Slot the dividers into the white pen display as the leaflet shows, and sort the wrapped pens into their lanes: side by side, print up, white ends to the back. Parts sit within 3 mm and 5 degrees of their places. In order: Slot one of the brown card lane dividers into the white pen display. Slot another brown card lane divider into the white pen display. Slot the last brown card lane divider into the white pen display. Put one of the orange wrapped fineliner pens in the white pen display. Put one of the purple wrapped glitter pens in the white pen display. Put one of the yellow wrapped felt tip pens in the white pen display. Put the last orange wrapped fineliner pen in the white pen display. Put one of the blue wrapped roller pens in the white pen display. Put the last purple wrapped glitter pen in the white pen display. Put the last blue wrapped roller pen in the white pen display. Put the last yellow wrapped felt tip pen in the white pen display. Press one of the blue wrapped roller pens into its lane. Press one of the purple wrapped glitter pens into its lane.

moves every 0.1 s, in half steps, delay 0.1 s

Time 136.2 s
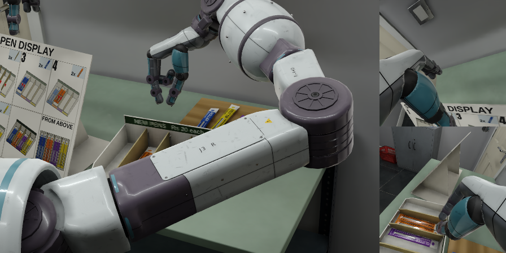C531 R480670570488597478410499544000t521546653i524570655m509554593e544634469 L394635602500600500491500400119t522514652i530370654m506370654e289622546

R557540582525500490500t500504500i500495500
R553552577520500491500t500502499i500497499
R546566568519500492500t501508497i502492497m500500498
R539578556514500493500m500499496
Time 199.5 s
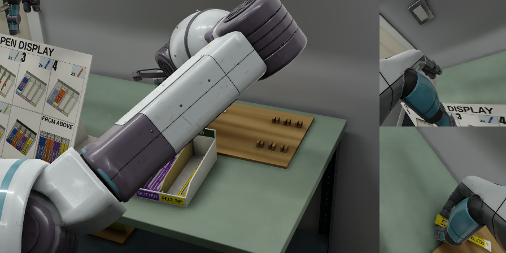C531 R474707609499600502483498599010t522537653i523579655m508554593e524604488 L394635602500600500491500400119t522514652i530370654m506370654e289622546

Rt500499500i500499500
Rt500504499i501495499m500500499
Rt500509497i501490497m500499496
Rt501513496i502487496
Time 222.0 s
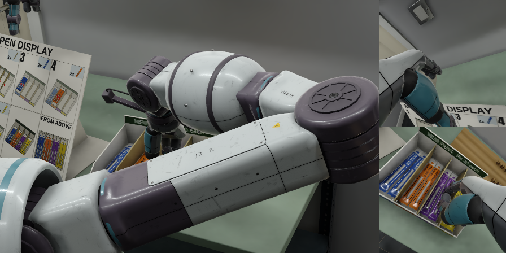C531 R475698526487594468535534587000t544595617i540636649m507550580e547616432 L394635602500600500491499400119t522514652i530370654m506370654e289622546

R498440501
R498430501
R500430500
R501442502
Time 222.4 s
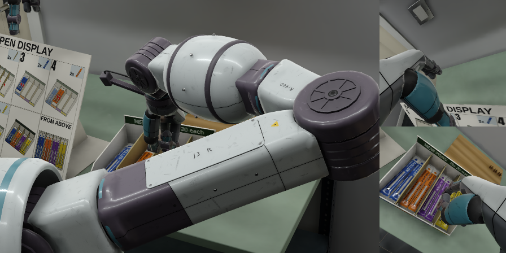C531 R474686526487594468535534587000t544595617i540636649m507550580e545612430 L394635602500600500491499400119t522514652i530370654m506370654e289622546

R501456502
R501476502
hold
hold
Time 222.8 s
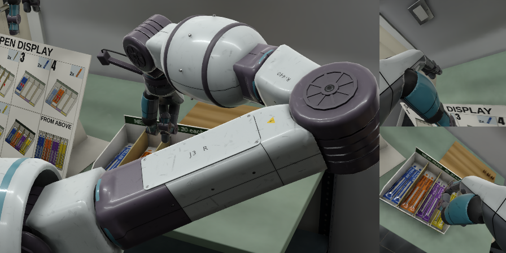C531 R475678526487594468535534587000t544595617i540636649m507550580e544609429 L394635602500600500491500400119t522514652i530370654m506370654e289622546

hold
R517484493504500499500
R533466485508500497500
R546452478509500496500
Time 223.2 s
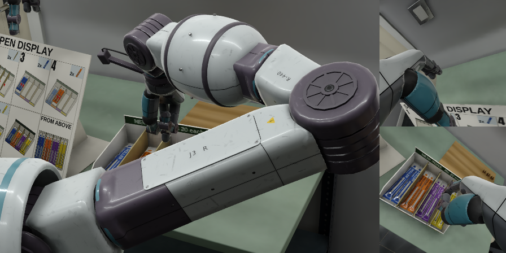C531 R477676525488595470535533588000t544595617i540636649m507550580e546615425 L393635603500600499491499400119t522514652i530370654m506370654e289622546

R552448476509500496500i501500500
R547452480509500496500e523600477
R537462487507498495500e519586492
R523478491e508546502
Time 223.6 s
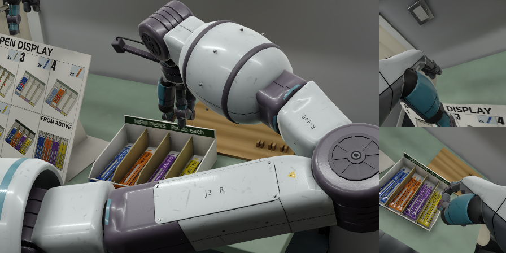C531 R486666521489597477536525590000t544595617i540636649m507550580e551636420 L394635602500600500491500400119t522514652i530370654m506370654e289622546

Re503512501
hold
hold
hold
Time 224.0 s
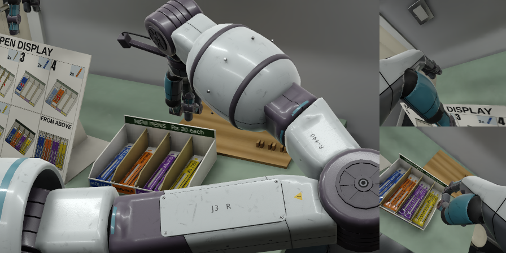C531 R488664520491597477535525590000t544595617i540636649m507550580e552637420 L394635602500600500491500400119t522514652i530370654m506370654e289622546

hold
hold
R503498501
hold
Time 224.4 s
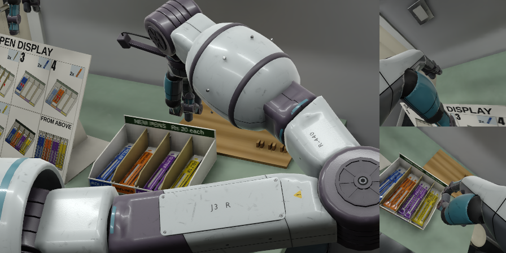C531 R489664520491597477535525590000t544595617i540636649m507550580e552637420 L394635602500600500491500400119t522514652i530370654m506370654e289622546

hold
hold
Rt500497504i499500501m500499502
Rt498480520i496499502m500496515
Rt491441537i493495503m500516552
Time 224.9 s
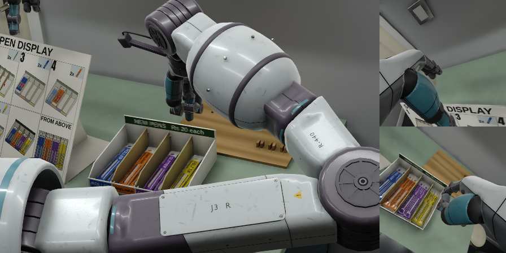C531 R489664520491597477535525590000t544591623i539636650m507548584e552637420 L394635602500600500491500400119t522514652i530370654m506370654e289622546

Rt483413533i491495503m499558570
Rt484421517i493495502m499571555
Rt485446500m499564523
Rt491471495m499532503
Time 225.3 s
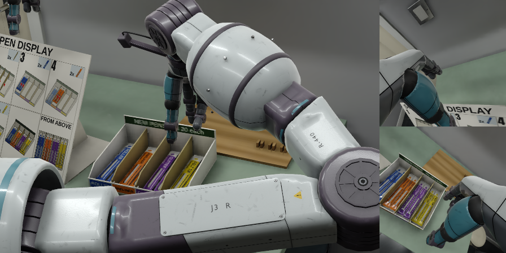C531 R489664520491597477535525590100t527502655i530630653m506614655e552637420 L394635602500600500491500400119t522514652i530370654m506370654e289622546

Rm499516500
Rt498492498
hold
hold
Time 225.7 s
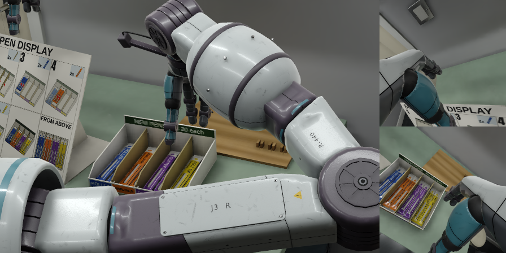C531 R489664520491597477535525590119t521486652i530630653m506630655e552637420 L394635602500600500491500400119t522514652i530370654m506370654e289622546

hold
hold
hold
hold
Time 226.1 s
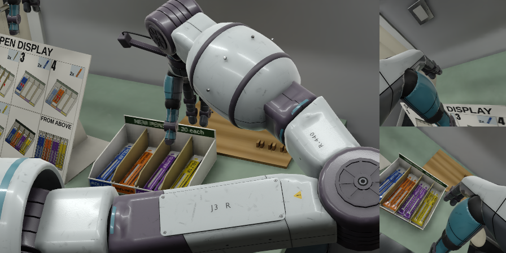C531 R489664520491597477535525590119t521486652i530630653m505630655e552637420 L394635602500600500491500400119t522514652i530370654m506370654e289622546

hold
hold
hold
hold
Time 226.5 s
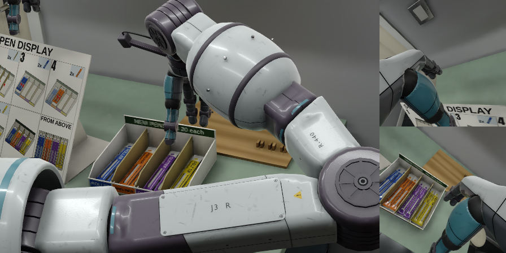C531 R489664520491597477535525590119t521486652i530630653m505630655e552637420 L394635602500600500491500400119t522514652i530370654m506370654e289622546

done
